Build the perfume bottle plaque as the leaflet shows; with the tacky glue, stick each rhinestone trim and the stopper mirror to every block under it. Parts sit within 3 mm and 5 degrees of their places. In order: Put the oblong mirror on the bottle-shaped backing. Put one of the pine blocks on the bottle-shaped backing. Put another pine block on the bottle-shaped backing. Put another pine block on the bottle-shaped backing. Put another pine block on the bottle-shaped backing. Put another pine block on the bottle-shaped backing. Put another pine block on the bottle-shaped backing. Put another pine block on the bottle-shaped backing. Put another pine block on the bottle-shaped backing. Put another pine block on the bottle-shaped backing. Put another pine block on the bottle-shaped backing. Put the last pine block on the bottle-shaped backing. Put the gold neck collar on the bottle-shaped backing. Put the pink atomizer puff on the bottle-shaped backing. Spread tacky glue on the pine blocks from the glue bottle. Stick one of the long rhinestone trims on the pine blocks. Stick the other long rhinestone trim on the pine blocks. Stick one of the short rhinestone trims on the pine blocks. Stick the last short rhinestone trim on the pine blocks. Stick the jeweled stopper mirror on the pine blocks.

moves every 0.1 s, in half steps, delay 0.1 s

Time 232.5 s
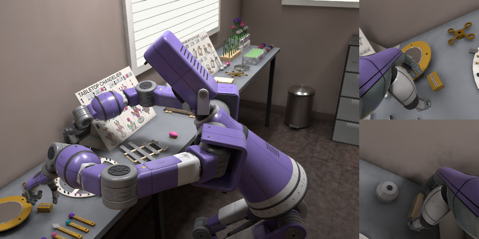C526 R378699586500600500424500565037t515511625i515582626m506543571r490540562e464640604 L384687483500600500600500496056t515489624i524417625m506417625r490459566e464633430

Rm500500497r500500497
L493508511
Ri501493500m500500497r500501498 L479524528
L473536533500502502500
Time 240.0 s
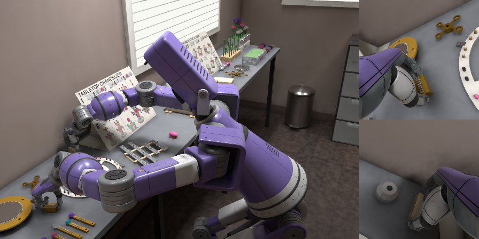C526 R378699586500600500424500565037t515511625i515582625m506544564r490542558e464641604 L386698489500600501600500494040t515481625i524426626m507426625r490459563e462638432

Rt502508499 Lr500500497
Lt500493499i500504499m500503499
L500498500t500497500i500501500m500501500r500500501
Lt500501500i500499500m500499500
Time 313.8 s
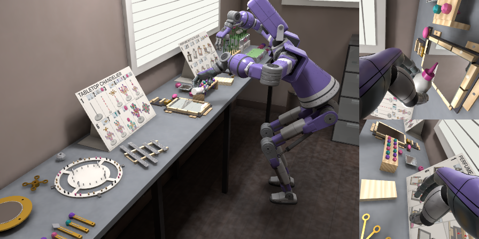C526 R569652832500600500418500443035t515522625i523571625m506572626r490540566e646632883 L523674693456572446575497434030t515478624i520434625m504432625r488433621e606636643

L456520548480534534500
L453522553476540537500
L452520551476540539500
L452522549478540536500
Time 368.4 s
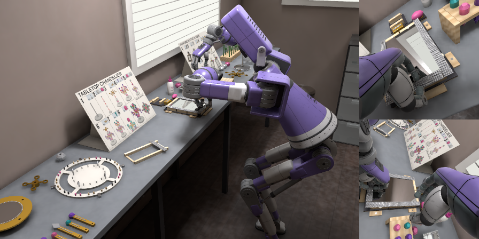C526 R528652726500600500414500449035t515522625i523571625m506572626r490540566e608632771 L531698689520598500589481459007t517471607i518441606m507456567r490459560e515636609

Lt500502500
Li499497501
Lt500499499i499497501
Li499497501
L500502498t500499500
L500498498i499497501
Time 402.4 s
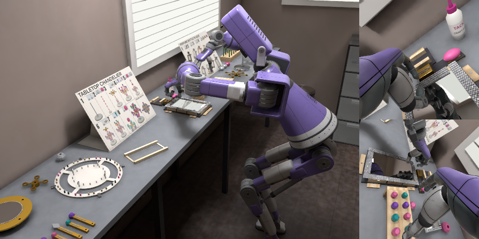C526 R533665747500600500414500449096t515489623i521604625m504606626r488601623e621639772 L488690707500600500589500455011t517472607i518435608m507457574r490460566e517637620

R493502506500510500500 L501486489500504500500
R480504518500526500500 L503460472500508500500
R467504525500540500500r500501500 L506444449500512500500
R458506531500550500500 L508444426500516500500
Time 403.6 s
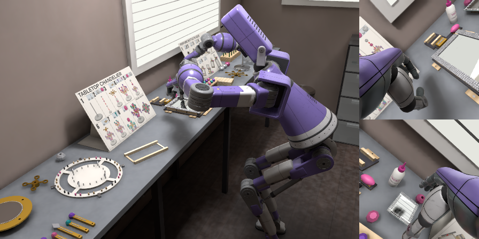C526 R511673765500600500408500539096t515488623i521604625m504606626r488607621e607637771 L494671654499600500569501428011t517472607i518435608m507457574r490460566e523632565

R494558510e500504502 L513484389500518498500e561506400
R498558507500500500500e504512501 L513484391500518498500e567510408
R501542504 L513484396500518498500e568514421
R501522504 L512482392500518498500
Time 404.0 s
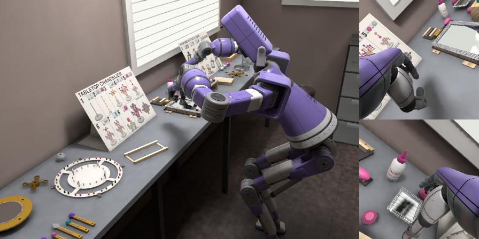C526 R511683766500600500408501540096t515488623i521604625m504606626r488607621e607639771 L497668633499600501561501420011t517472607i518435608m507457574r490460566e538634545

R500504500 L513484396500516498500
L511486413500514498500
L505490441500510498500
L503496470
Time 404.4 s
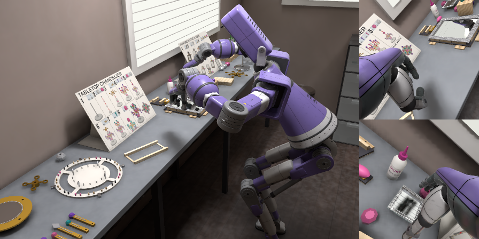C526 R511684766500600500408500539096t515488623i521604625m504606626r488607621e607639771 L499665615500600501552501415011t517472607i518435608m507457574r490460566e551637534

L500500494498502500500
hold
hold
R480518495500506500500
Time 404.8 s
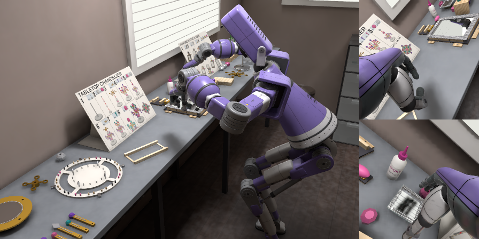C526 R511684766500600500408500539096t515488623i521604625m504606626r488607621e607639771 L499665614499600500551500414011t517472607i518435608m507457574r490460566e551637534

R464534489500512500500
R468538490500510500500
R484532494
R495530497
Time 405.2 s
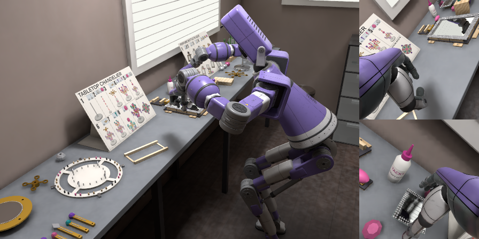C526 R505691764500600500411500545096t515488623i521604625m504606626r488607621e600641770 L499665614500600500551500414011t517472607i518435608m507457574r490460566e551637534

R498528500
R500518500
hold
hold
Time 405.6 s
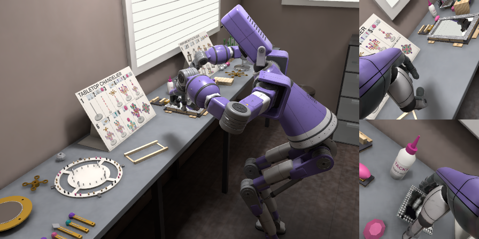C526 R505695764500600500411500545096t515488623i521604625m504606626r488607621e600642770 L499665614499600500551500414011t517472607i518435608m507457574r490460566e551637534

hold
Rt500509502i500495501m500495500r500494500
Ri500495501
Rt500507501r500495500
Rt500504500m500496500r500494500
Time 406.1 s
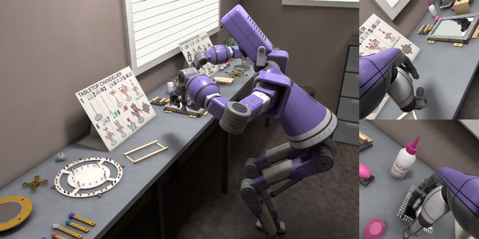C526 R505695764500600500411500545088t515496625i521597627m504602626r488601621e600642770 L499665614499600500551500414011t517472607i518435608m507457574r490460566e551637534

Ri500503498m500496499r500494500
Rt499503499i500505498m500496499r500494500
Rt499503500i500508498m500495500r500494500
Rt500504500m500494501r500494500
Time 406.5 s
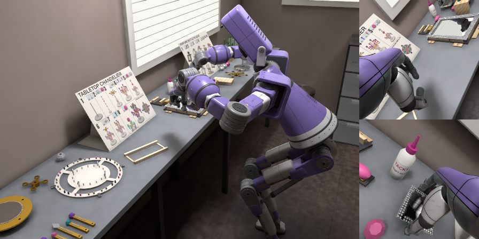C526 R505695764500600500411500545082t515499624i521596627m504597625r488594621e600642770 L499665614499600500551500414011t517472607i518435608m507457574r490460566e551637534

Rt500505500m500494500r500494500
Rt500500499m500495500r500500501
Rt500502500m500500499r500502500
Rt500507501i500497501
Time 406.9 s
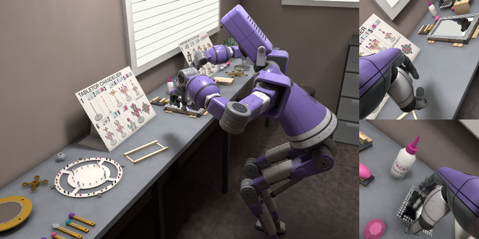C526 R505695764500600500411500545083t515500624i521603625m504592625r487592622e600642770 L499665614499600500551500414011t517472607i518435608m507457574r490460566e551637534

Rt500512501i500495501m500498500r500499500
Rt500512501i500494502m500496501r500499500
Rt499511500i500495501m500493500r500497500
Rm500492500
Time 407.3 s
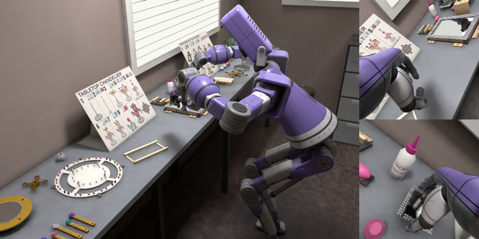C526 R505695764500600500411500545077t516504625i521598627m504595625r487594621e600642770 L499665614499600500551500414011t517472607i518435608m507457574r490460566e551637534

Rm501491500
Ri500499500m501492500r500496500
hold
R500486500t498511500
R500462500
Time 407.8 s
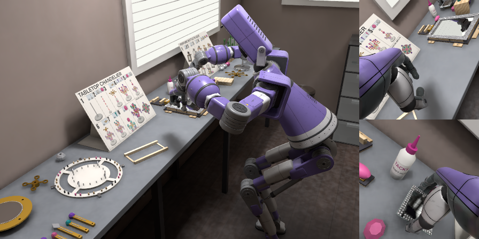C526 R505694764500600500411500545076t516503624i521596627m504593625r487593621e600642770 L499665614500600500551500414011t517472607i518435608m507457574r490460566e551637534

R500442500
R500436502
R503438503500496500500
R507444504500486500500
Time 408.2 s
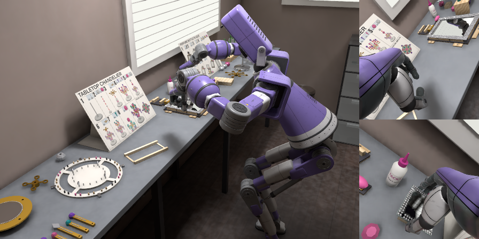C526 R505681764500600500410500544076t516503624i521596627m504593625r487593621e601639770 L499665614500600500551500414011t517472607i518435608m507457574r490460566e551637534

R510450508500470500500
R513454511500452500500e522488505
R516458514500442500500e522490505
R519456516500438500500e513494501
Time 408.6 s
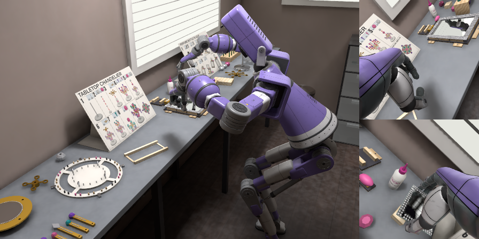C526 R508670767500600500400500507076t516503624i521596627m504593625r487593621e605637771 L499665614499600500551500414011t517472607i518435608m507457574r490460566e551637534

R521458517500436500500e503496497
R521458517500436500500e493494498
R519462516500442500500e482488494
R516466513500448500500
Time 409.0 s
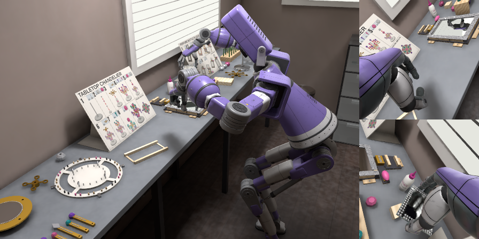C526 R513661770500600500407500463076t516503624i521596627m504593625r487593621e604635771 L499665614499600500551500414011t517472607i518435608m507457574r490460566e551637534

R511474510500460500500
R505488505
R500498500502496500500
R500500500
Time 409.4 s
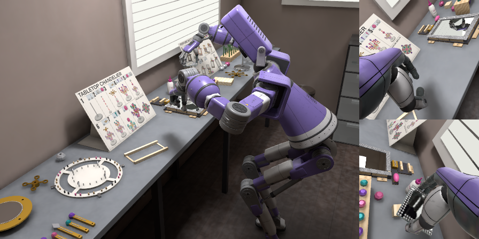C526 R514659771500600500413500451076t516503624i521596627m504593625r487593621e601634770 L499665614499600500551500414011t517472607i518435608m507457574r490460566e551637534

hold
Rt497511500r501496501 B500499503
B499496513
B498491526
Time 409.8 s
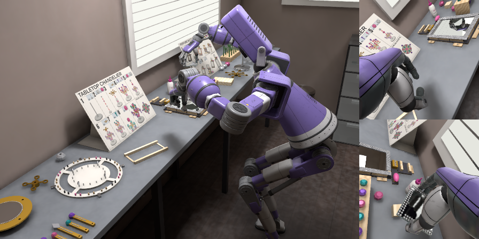C526 R512659770500600500413500450076t515503624i521596627m504594625r487593622e599634770 L500665612500600500552500415011t517472607i518435608m507457574r490460566e553637533

Rt499511500r501497500 B498487540
B498483552
B498480561
B497478567
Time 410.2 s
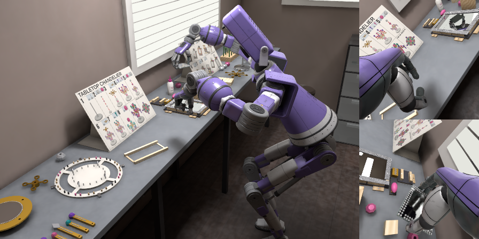C526 R496659758500600500422500438076t515503624i521596627m504594625r488593622e583634771 L508665600499600500565500424011t517472607i518435608m507457574r490460566e572637530

B497477572
B497476574
B497476573
B497478569
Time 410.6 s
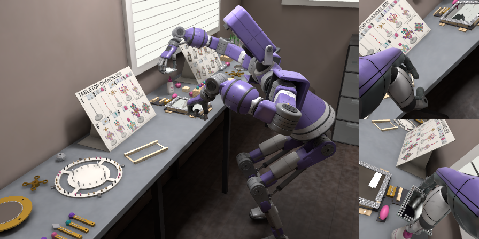C526 R477659736500600500437500422076t515503624i521596627m504594625r488593622e559634768 L523665585499600500580501440011t517472607i518435608m507457574r490460566e601637530

B498480562
B498483552
B498486542
Rt500511501m500493500r500498500 B499491530
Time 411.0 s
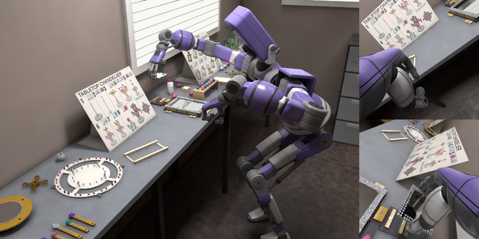C526 R466659718500600500451500413076t515503624i521596627m504594625r488593622e541634762 L536665576499600500589501454011t517472607i518435608m507457574r490460566e623637535

B499495516
hold
hold
hold
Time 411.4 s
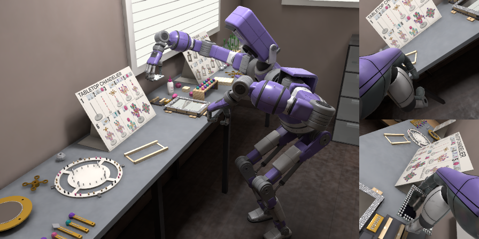C526 R465659714500600500453500411076t515504625i521596627m504594625r488593621e538634761 L539665575499600500590500456011t517472607i518435608m507457574r490460566e626637536

hold
R502524505
R504550512
R507572517
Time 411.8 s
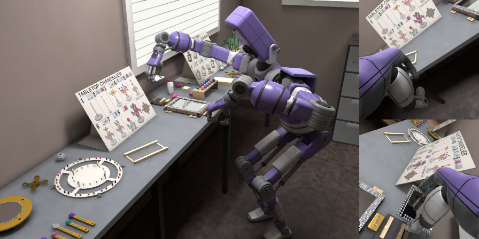C526 R465664715500600500453500411076t515504625i521596627m504594625r488593621e540636762 L539665575499600500590500456011t517472607i518435608m507457574r490460566e626637536

R509582518
R508588520500498500500
R508586520
R507576515
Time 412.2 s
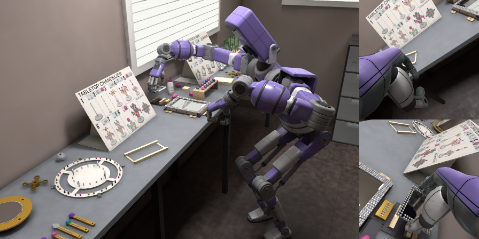C526 R467682719500600500454500411076t515504625i521596627m504594625r488593621e544642766 L539665575499600500590500456011t517472607i518435608m507457574r490460566e626637536

R504560512
R502532507
R501510503
hold
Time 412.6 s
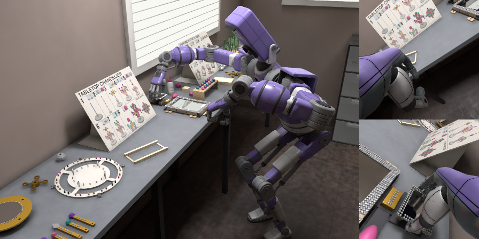C526 R468691721500600500454500411076t515504625i521596627m504594625r488593621e545644768 L539665575499600500590500456011t517472607i518435608m507457574r490460566e626637536

hold
R500510500501496498500
R500520500503494497500
R500520500
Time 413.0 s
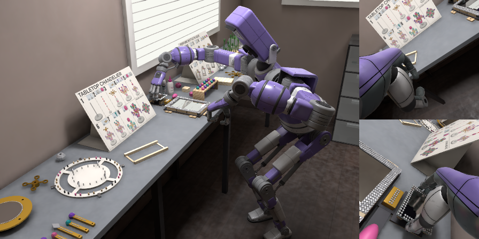C526 R468693721501600501456501410076t515504625i521596627m504594625r488593621e545644767 L539665575499600500590500456011t517472607i518435608m507457574r490460566e626637536

R500512500
R500506500
hold
hold
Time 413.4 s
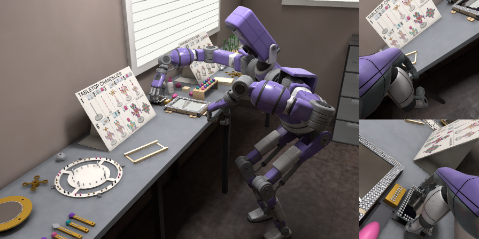C526 R468695721501600501457502410076t515504625i521596627m504594625r488593621e544645767 L539665575499600500590500456011t517472607i518435608m507457574r490460566e626637536

hold
R500502500499498502500
R500504500
R502504501
R502504501
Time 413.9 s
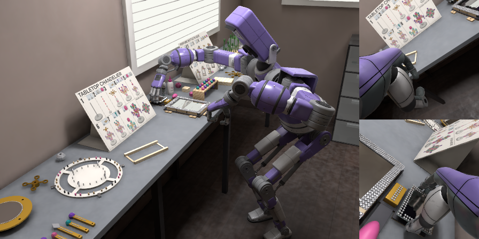C526 R468695721500600501457501410076t515504625i521596627m504594625r488593621e545645767 L539665575499600500590500456011t517472607i518435608m507457574r490460566e626637536

R500504500
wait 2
Rt500505500m500496500r500499500
Rt500501500m500500501r500500501
Rt500499500i500501500m500501500r500501500
Rt500499500i500502500m500502500r500502500
Rt500498501i500503500m500502500r500503500
Rt500497500i500503499m500503500r500503500
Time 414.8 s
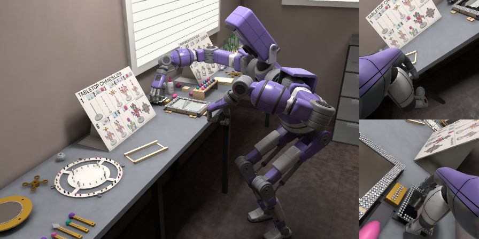C526 R468696721500600501457501410080t515502625i521598627m504596626r488595622e545645767 L539665575499600500590500456011t517472607i518435608m507457574r490460566e626637536

Rt500493500i500504499m500505500r500506500
Rt500493499i500506498
hold
Ri500503499
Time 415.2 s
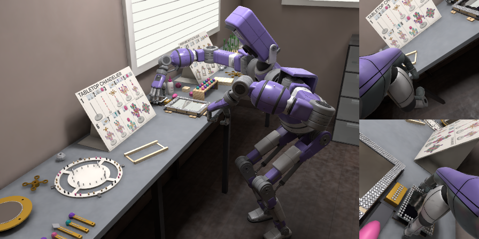C526 R468696721500600501457501410092t515494625i521601626m504600626r488601622e545645767 L539665575499600500590500456011t517472607i518435608m507457574r490460566e626637536

R499490502t500499500i500501500e498492499
R499478504t500499500i500500499e500490500
R495470513500502500500i500499500e502492501
R490466528498506499500e501488503
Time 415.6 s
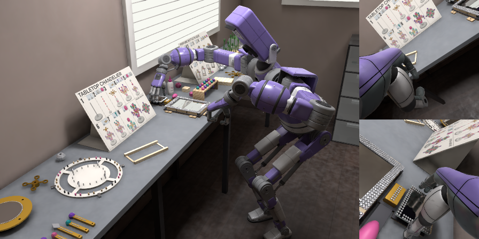C526 R468693722500600501457501410093t515492624i521601625m504601626r488602622e545643767 L539665575499600500590500456011t517472607i518435608m507457574r490460566e626637536

R490472528498506499500e502494501
R495484515e500500500
Re502500501
Ri500501500
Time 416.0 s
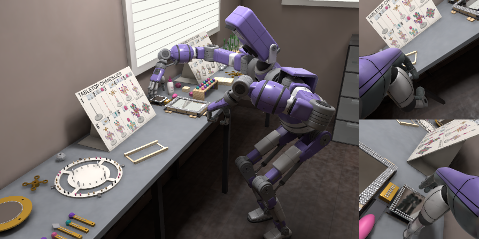C526 R466688726500600500454500411093t515492624i521601626m504601626r488602622e545642767 L539665575499600500590500456011t517472607i518435608m507457574r490460566e626637536

hold
hold
R503476497 Lt499505500i499494500
R508450494 Lt499510500i498489499
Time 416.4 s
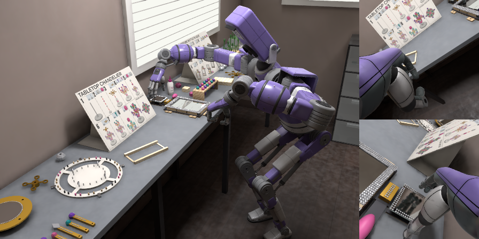C526 R466687726501600500454500411094t515492624i521602625m504601626r488602622e545642767 L539665575499600500590500456011t517472607i518435608m507457574r490460566e626637536

R511436491 Lt498511501i498488500
R515432488 Lt499508501i499492500
R522434478 Lt499504500
R530440468
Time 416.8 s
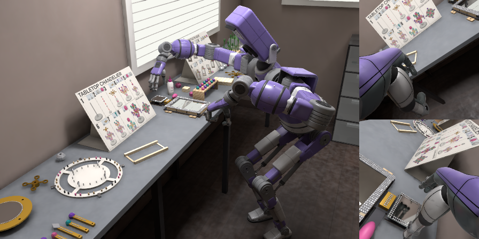C526 R469674724500600500454500411094t515492624i521602626m504601626r488602622e546639768 L539665575499600500590500456029t516484607i516422608m507457574r490460566e626637536

R539450454 Lt500501500
R547460444
R550466439
R550468439e505488504 Le500502500
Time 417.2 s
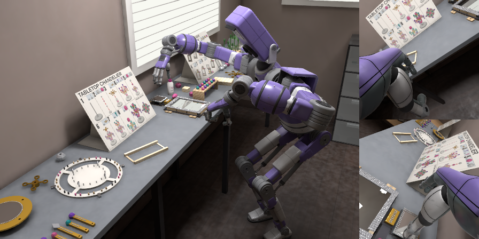C526 R479662712500600501454501411094t515492624i521602626m504601626r488602622e548638769 L539665575500600500590500456030t515485607i516422608m507457574r490460566e626637536

R545472442e504488499
R537476453
R522486474
R507496492
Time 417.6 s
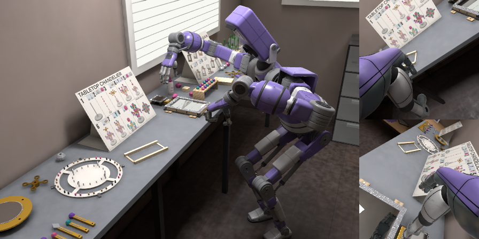C526 R487658702500600501454501411094t515492624i521602626m504601626r488602622e548636769 L539665575500600500590500456030t515485607i516422608m507457574r490460566e626638536

hold
hold
hold
hold
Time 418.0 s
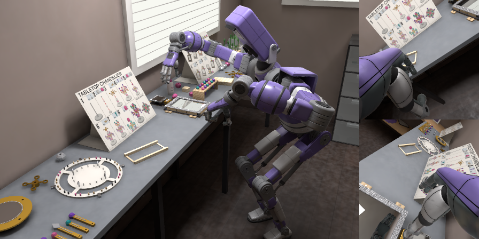C526 R487658702500600500454500411094t515492624i521602626m504601626r488602622e548636769 L539665575499600500590500456030t515485607i516422608m507457574r490460566e626638536

hold
hold
hold
hold
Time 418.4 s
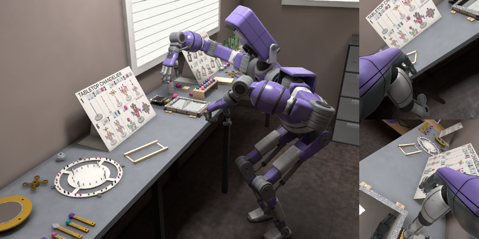C526 R487658702500600500454500411094t515492624i521602626m504601626r488602622e548636769 L539665575499600500590500456030t515485607i516422608m507457574r490460566e626638536

hold
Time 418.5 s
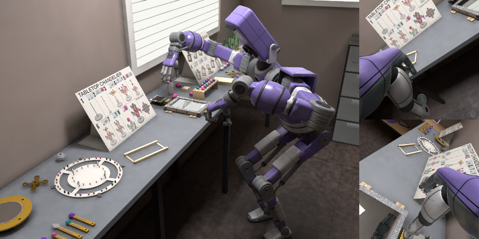C526 R487658702500600500454500411094t515492624i521602626m504601626r488602622e548636769 L539665575499600500590500456030t515485607i516422608m507457574r490460566e626638536

hold
hold
hold
hold
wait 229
done
